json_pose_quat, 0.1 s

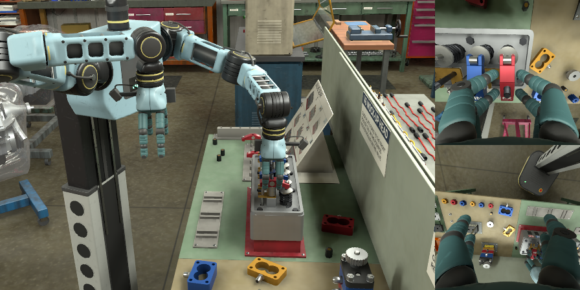R 330 -291 399, 0 0 -100, -44 90 0, 112, tips 19 -66 131, 19 66 131, -19 66 131, -19 -66 131. L 529 -33 205, -1 0 -100, 35 -94 0, 27, tips 19 21 131, 19 -22 131, -19 -22 131, -19 21 131. Base. Camera 896 -1171 831, -39 83 -40, 91 41 -2
{"right": {"position": [0.330, -0.291, 0.399], "rotation": [0.001, 0.227, -0.974, -0.001], "gripper": 0.112, "thumb": [0.019, -0.066, 0.131], "index": [0.019, 0.066, 0.131], "middle": [-0.019, 0.066, 0.131], "ring": [-0.019, -0.066, 0.131]}, "left": {"position": [0.529, -0.033, 0.205], "rotation": [0.000, -0.984, -0.177, 0.006], "gripper": 0.027, "thumb": [0.019, 0.021, 0.131], "index": [0.019, -0.022, 0.131], "middle": [-0.019, -0.022, 0.131], "ring": [-0.019, 0.021, 0.131]}, "base": [0.000, 0.000, 0.000]}

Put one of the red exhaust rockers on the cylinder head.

{"left": {"position": [0.527, -0.031, 0.226], "gripper": 0.028, "middle": [-0.019, -0.021, 0.131], "ring": [-0.019, 0.022, 0.131]}}
